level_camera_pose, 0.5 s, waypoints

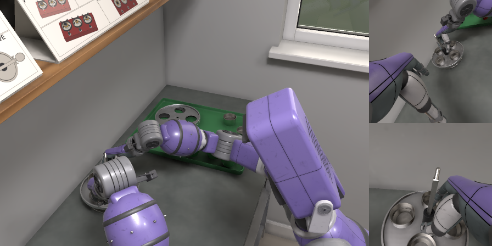R -248 874 958, -27 91 -33, -77 0 63, 22, tips 15 21 124, 15 73 125, 6 43 72, -10 41 64. L -183 726 685, -1 100 0, 51 1 -86, 66, tips 15 9 124, 15 -101 125, 6 -44 74, -10 -40 66. Base. Camera 952, 0 57 82, 100 0 0
R438719490473591467423500563022t500500500i500500500m500500500r500500500 L454681421499600500551501414066t500500500i500500500m500500500r500500500 B500500500

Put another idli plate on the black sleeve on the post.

R441707494473591467423500563023t500501500m500501503r500500502 L449681424502600507571504430066t500499500i500498500
